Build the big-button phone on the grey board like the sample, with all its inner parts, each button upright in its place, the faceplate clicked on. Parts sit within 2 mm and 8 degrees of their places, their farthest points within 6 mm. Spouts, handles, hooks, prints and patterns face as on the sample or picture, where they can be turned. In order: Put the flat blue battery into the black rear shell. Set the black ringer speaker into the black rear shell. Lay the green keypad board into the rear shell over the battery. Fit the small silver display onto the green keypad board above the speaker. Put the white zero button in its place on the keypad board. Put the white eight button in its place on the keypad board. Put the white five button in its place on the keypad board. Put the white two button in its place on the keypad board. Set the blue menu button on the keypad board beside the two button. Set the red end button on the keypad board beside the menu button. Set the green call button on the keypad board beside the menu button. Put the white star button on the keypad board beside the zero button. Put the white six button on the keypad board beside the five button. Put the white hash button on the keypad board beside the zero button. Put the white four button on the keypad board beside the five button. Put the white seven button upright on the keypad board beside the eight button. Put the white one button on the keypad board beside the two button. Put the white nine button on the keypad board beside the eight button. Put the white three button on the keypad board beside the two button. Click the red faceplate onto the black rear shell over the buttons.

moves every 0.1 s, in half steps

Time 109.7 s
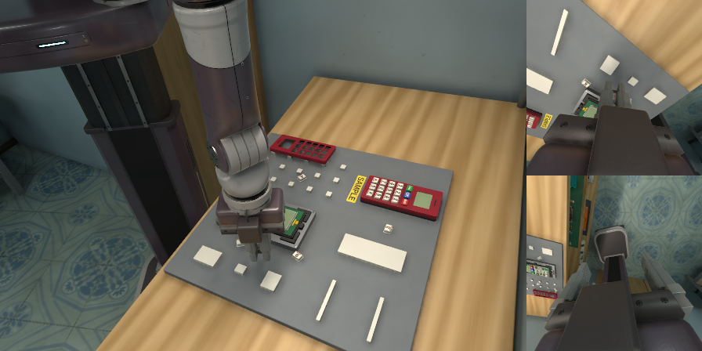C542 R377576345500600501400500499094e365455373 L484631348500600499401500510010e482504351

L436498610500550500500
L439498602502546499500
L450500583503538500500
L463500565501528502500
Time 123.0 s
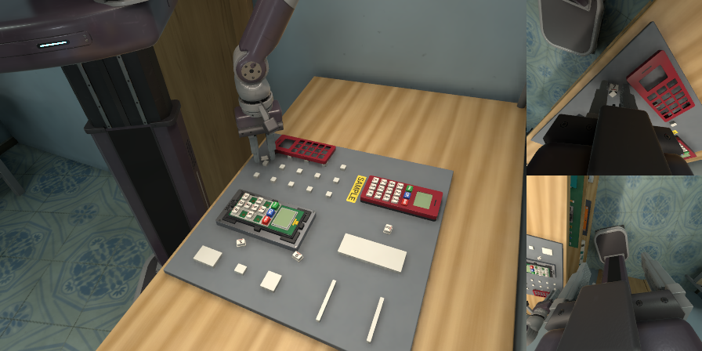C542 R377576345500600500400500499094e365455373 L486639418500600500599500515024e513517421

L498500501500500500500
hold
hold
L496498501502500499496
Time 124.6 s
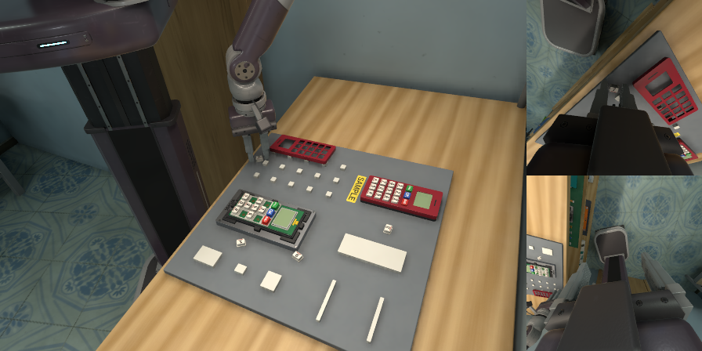C542 R377576345500600500400500499094e365455373 L482639419500600500599500515024e512519423

hold
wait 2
L500498503500502500500
L499498506500504500500
L499500506500504500500
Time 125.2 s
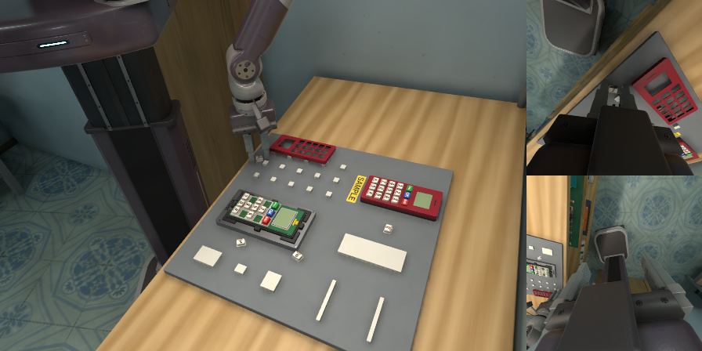C542 R377576345500600500400500499094e365455373 L483639420500600500599500513024e512519424

L498502504
L497500503500502500500
hold
hold
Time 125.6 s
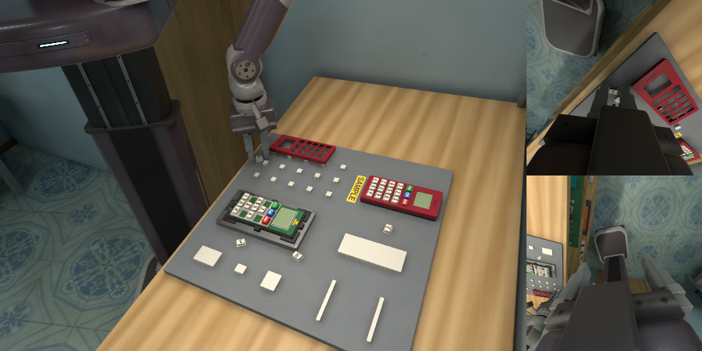C542 R377576345500600500400500499094e365455373 L482639421500600500599500512024e511519425

L500500500500500500487
hold
hold
L497498500
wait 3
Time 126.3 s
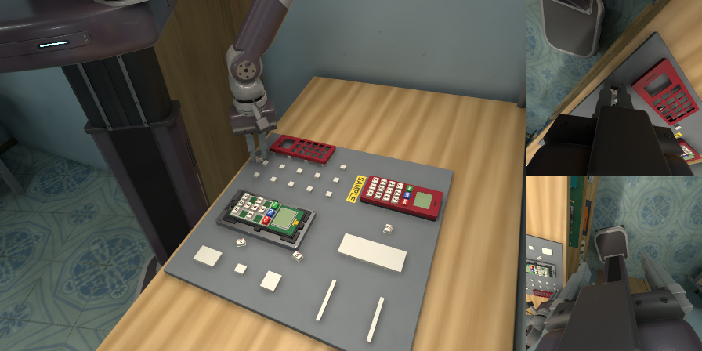C542 R377576345500600500400500499094e365455373 L483639420500600500599500512014e512519425

L498484501
L498470501
L499462496499508498500
L500460487500522500500
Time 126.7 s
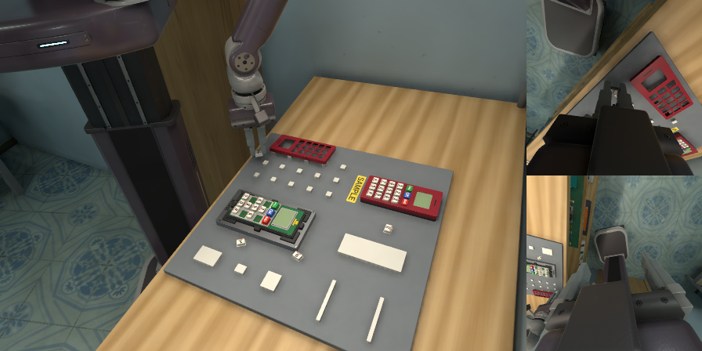C542 R377576345500600500400500499094e365455373 L483634420500600500600500510014e512514425

L500472469500548500500
L500488450500576500500
L497496437500594500500
L495498434500602500500
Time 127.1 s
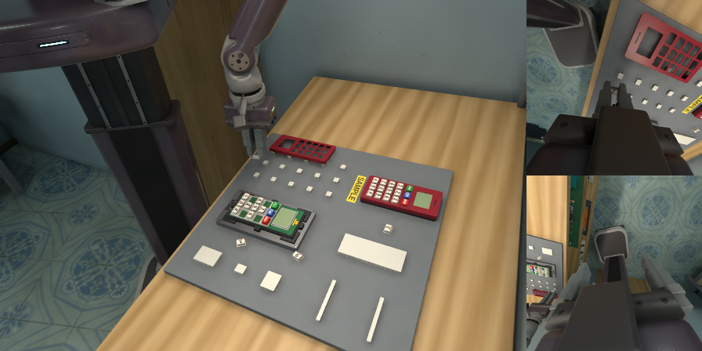C542 R377576345500600500400500499094e365455373 L483631413500600501595500470014e512510407

L494500433497608500500
L496500433497608500500
L496498433498606501500
L498498432498606501500
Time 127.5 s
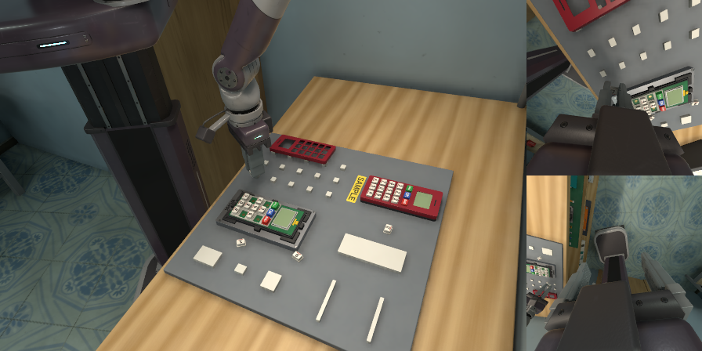C542 R377576345500600500400500499094e365455373 L482631396501600501537500407014e505509384

L499498436498602501500
L500498440498596501500
L499498452500578500500
L498500466500558500500
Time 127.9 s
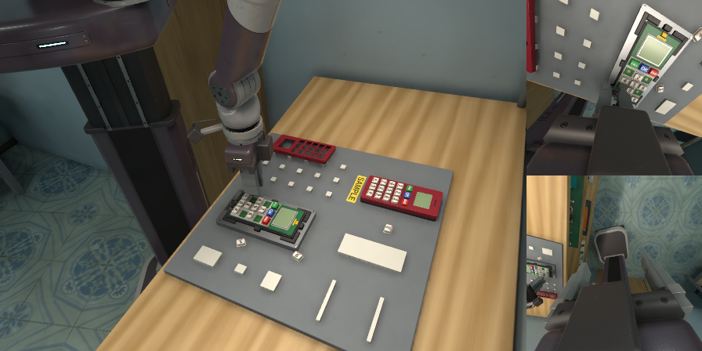C542 R377576344500600500400500499094e365455373 L482631384500600500476500403014e497507370

L499504480498536501500
L498506491497518500500
L499506498
L498506501
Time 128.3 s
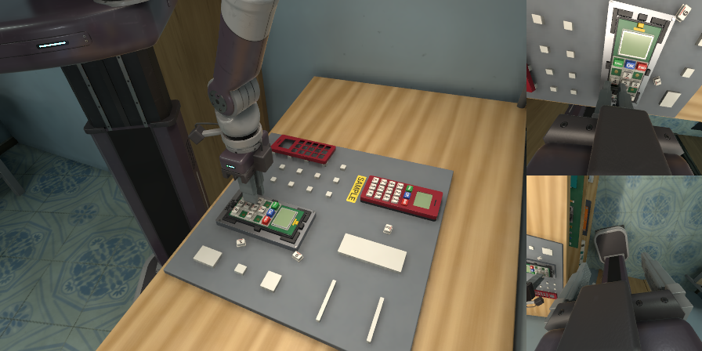C542 R377576345500600500400500499094e365455373 L482632380500600500454500411014e496508368

L498504501
hold
hold
L498500504
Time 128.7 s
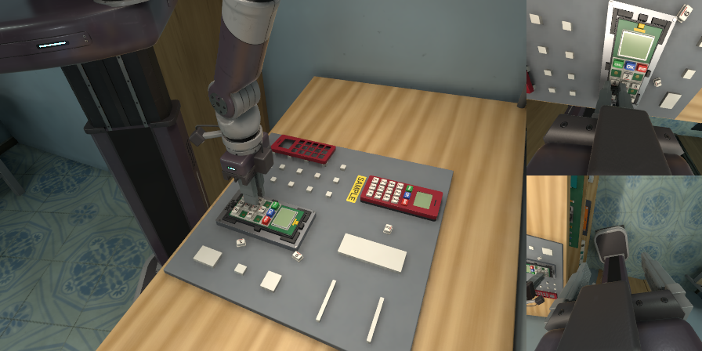C542 R377576344500600501400500499094e365455373 L482633380500600500454500411014e496509368

hold
L498500504
L498500501
hold
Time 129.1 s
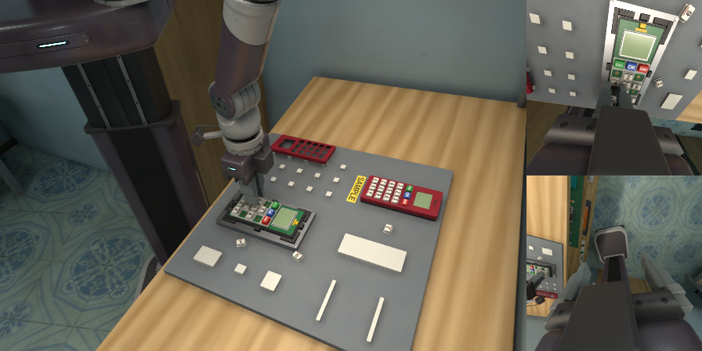C542 R377576345500600500400500499094e365455373 L482633380500600500454500411014e496509368

L498500501
hold
hold
L497498503500500500510
L497498503500500500505
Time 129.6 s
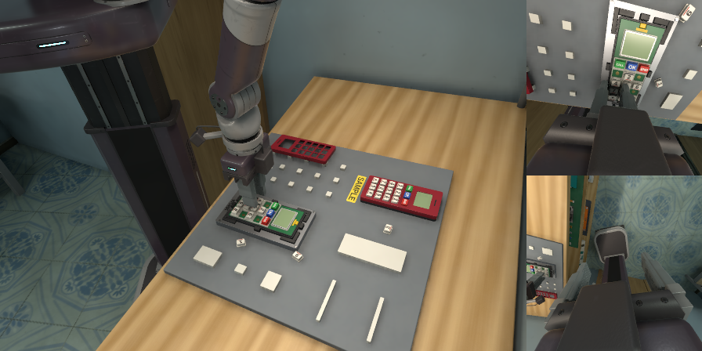C542 R377576345500600500400500499094e365455373 L482634380500600500454500411025e496509368

hold
L498500501
hold
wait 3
L498494501
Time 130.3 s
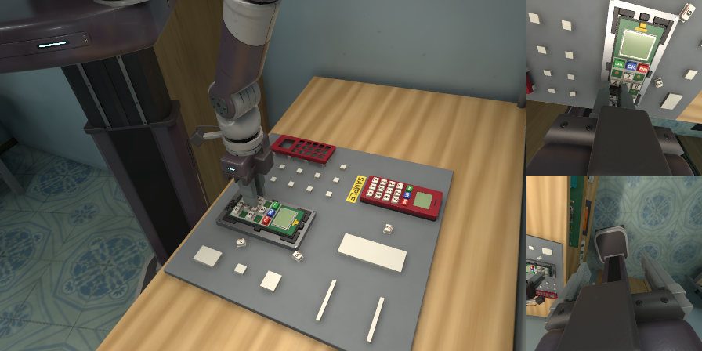C542 R377576345500600500400500499094e365455373 L482634380500600500454500411019e496509368

L498488501500500500505
L496490495500506500500
L494496487500518500500
L486498465500544500500
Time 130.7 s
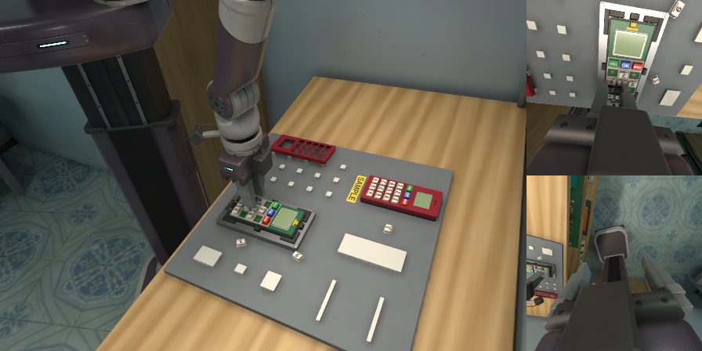C542 R377576345500600500400500499094e365455373 L482632379500600500449500414024e495508366

L481498443500570500500
L476498427500588500500
L476498424500592500500
L479498437500578500500
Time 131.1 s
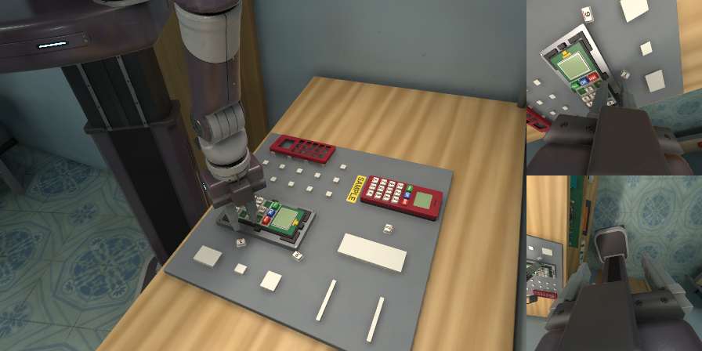C542 R377576344500600501400500499094e365455373 L477632365500600501410501456024e483506355

L485498450498558501500
L490498472498536501500
L495498488498518501500
hold
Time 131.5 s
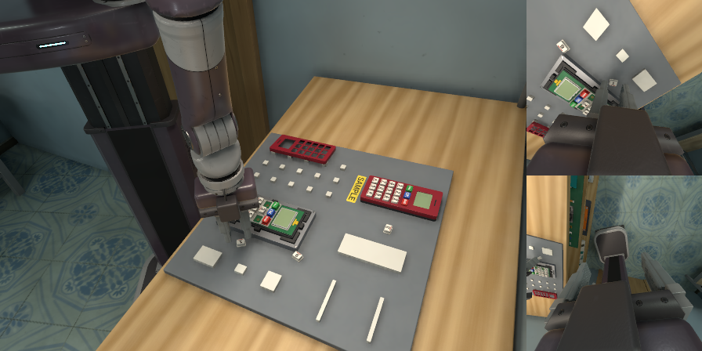C542 R377576345500600500400500499094e365455373 L475632357500600500401500486024e478506351

hold
L498498501
hold
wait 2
L500510503
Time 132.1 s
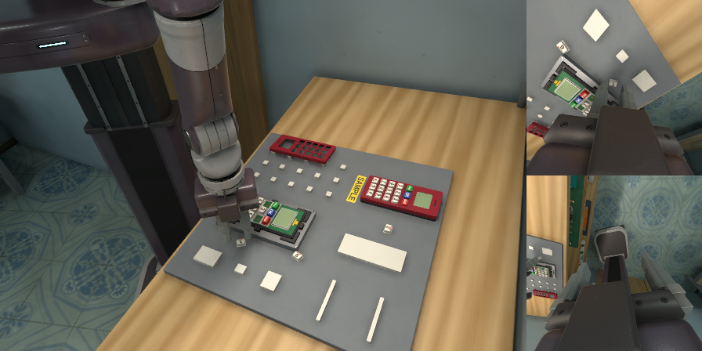C542 R377576345500600500400500499094e365455373 L475632357500600500401500486024e478505351

L500520503
L498528501500502500500
L498528501
L498520501
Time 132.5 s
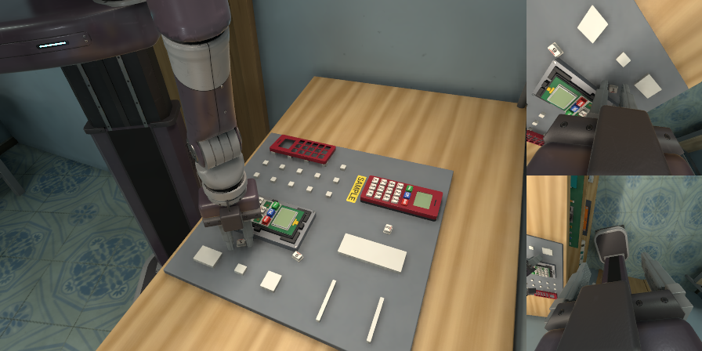C542 R377576344500600500400500499094e365455373 L475638357500600500401500487024e478511351

L497508503
L498502501
hold
hold
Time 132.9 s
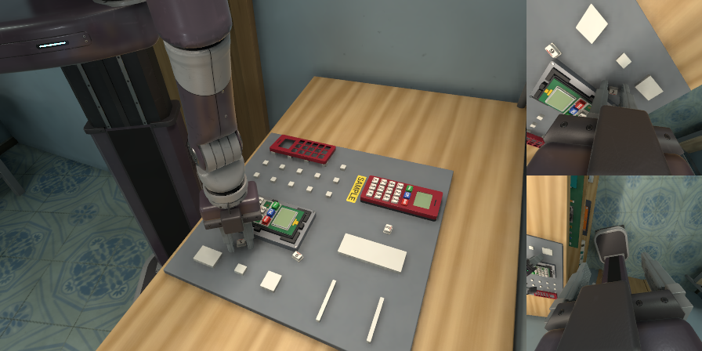C542 R377576345500600500400500499094e365455373 L475639357500600500401500487024e478513351

L497498503500500500487
hold
hold
hold
L498498501499500498496
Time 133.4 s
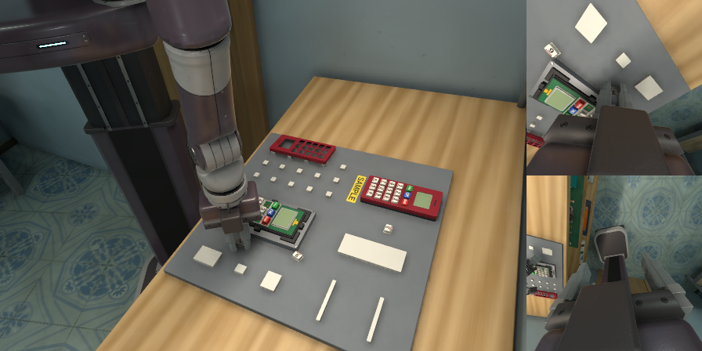C542 R377576344500600501400500499094e365455373 L475639357500600500401500487014e478513351

hold
hold
L500484503
L500470503500498500500
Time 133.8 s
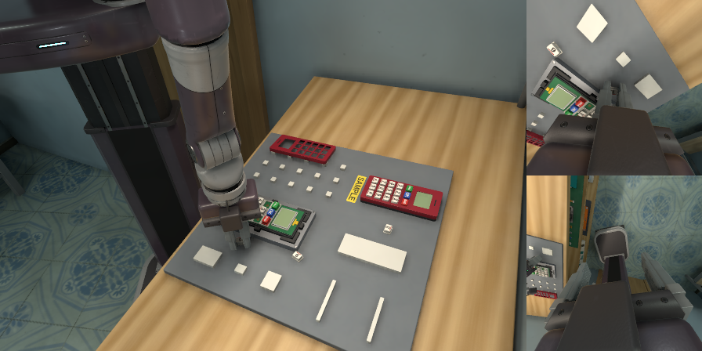C542 R377576344500600501400500499094e365455373 L475637357500600500401500486014e478512351

Re498500501 L504460507500492500500e507462499
L508458516500480500500
L522470536500452500500
L535486554501426502500
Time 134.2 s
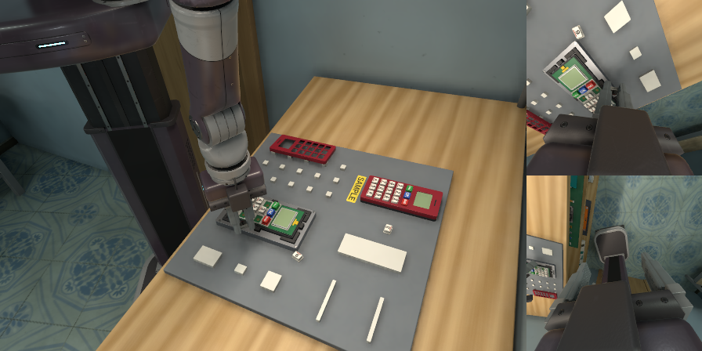C542 R377576344500600501400500499094e365456373 L478631362500600499408500462014e482504354

L544496565502412499500
L545498564502412499500
L536500556502424499500
L524500542502442499500
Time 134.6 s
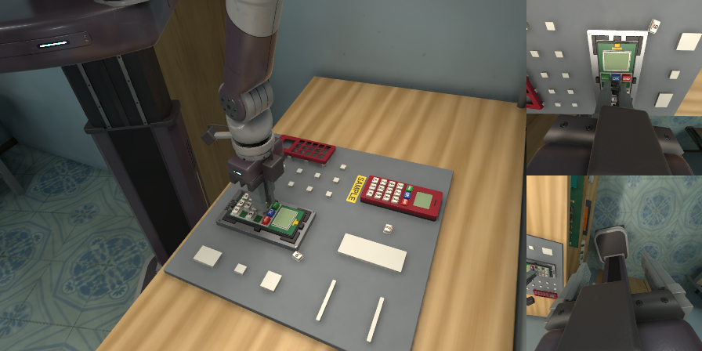C542 R377576345500600500400500499094e365456373 L487631373500600500440500420014e495505365

L513504525502466499500
L506508513500484500500
L501508504499494498500
L501506502
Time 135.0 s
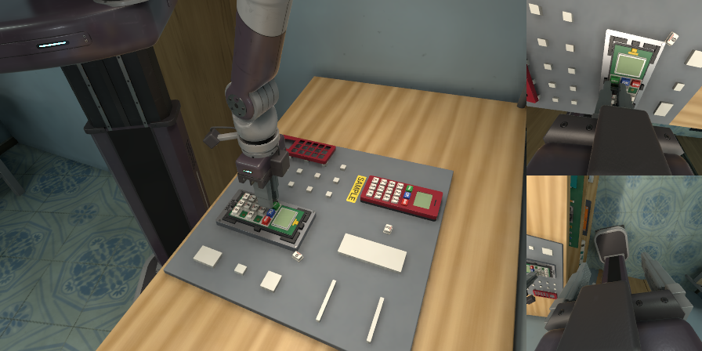C542 R377576344500600501400500499094e365456373 L489632377500600500454500411014e498506369

L498504501
hold
hold
hold
L498500501
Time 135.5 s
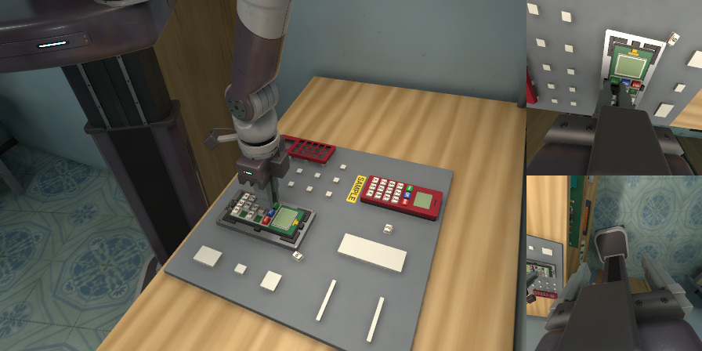C542 R377576345500600500400500499094e365456373 L489633377500600500454500411014e498507369

hold
L500500503
hold
L497500503
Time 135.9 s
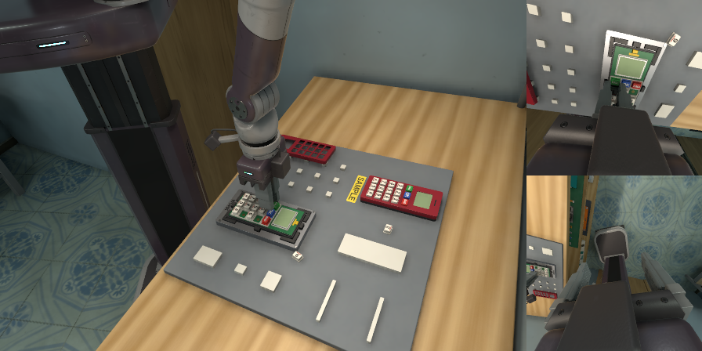C542 R377576344500600501400500499094e365456373 L489633377500600500454500411014e499508369

hold
hold
hold
L498498501500500500510
L498498501500500500505
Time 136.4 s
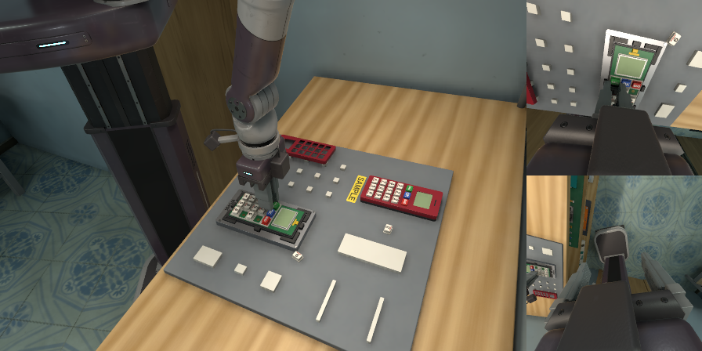C542 R377576344500600501400500499094e365456373 L489634377500600500454500411024e498508369

hold
hold
hold
hold
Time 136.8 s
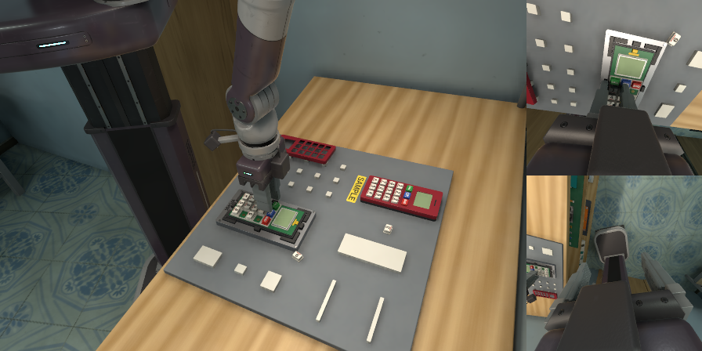C542 R377576344500600501400500499094e365456373 L489634377500600500454500411024e498508369

hold
hold
hold
hold
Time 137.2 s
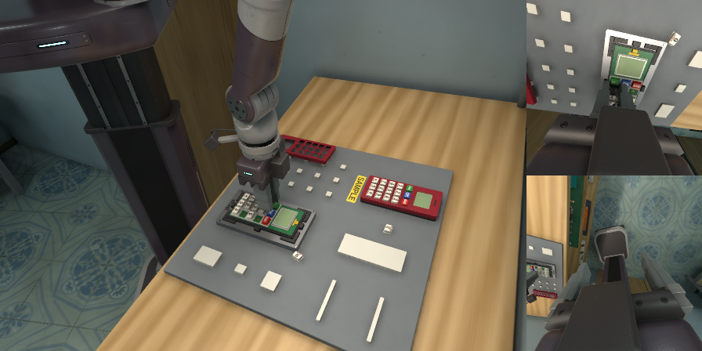C542 R377576345500600501400500499094e365456373 L489634377500600500454500411019e498508369

L498492501
L500488500
L501490494500502500500
L504496483500506500500
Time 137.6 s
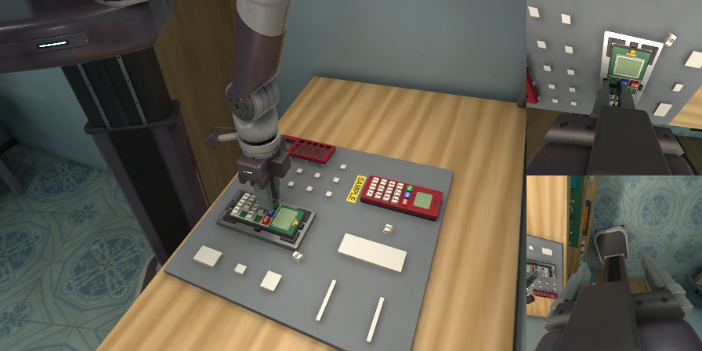C542 R377576345500600500400500499094e365456373 L489632375500600500453500412019e498506368

L520498455500512500500
L534498428500518500500
L541498412500524500500
L541498406500526500500
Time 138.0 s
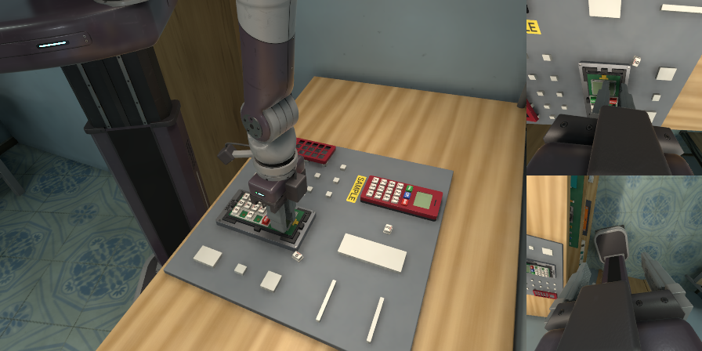C542 R377576344500600500400500499094e365456373 L497632360500600500441500419019e495505362

L536498418500522500500
L527498439500516500500
L516498466499510498500
L508496485
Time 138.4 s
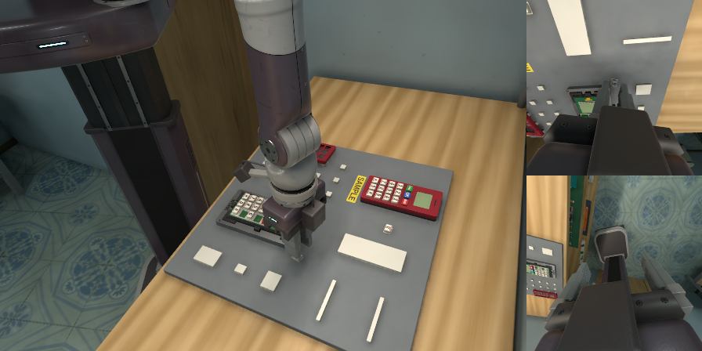C542 R377576344500600500400500499094e365455373 L502632348500600500433500426019e493506358

L502496496
hold
hold
hold
L498510504
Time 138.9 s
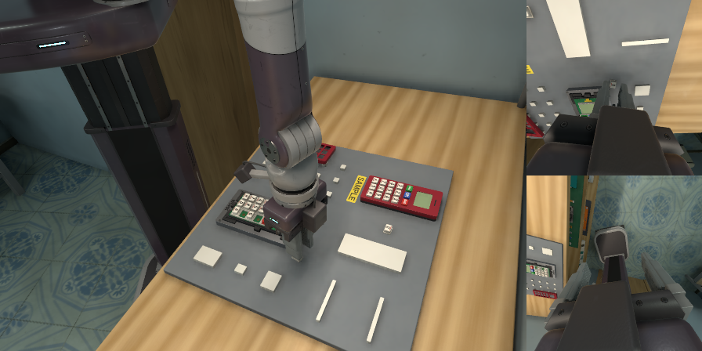C542 R377576344500600501400500499094e365455373 L502632347500600500433500426019e492506358

L498520504
L497528503
L498528501
L498520501
